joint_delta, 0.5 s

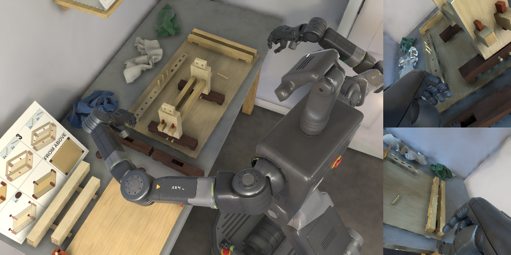R joints -22 63 40 127 61 -68 19, 390 -431 191, 20 0 -98, 98 0 20, 5, tips 15 32 125, 16 61 125, 7 43 74, -10 40 66, -21 40 59. L joints 73 36 -66 54 106 -71 -67, 599 232 87, 2 -5 -100, -27 96 -5, 44, tips 15 -17 125, 21 -76 126, 4 -76 125, -12 -77 121, -27 -79 109. Torso joints 291. Base. Camera -130 575 1223, 40 -38 -83, -72 -69 -3

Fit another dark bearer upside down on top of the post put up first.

R500500500500500500500499t500500500i500500500m500500500r500500499l500500500 L502500491486484490498501t500499500i500500500m500500500r500501500l500501500 B500500500
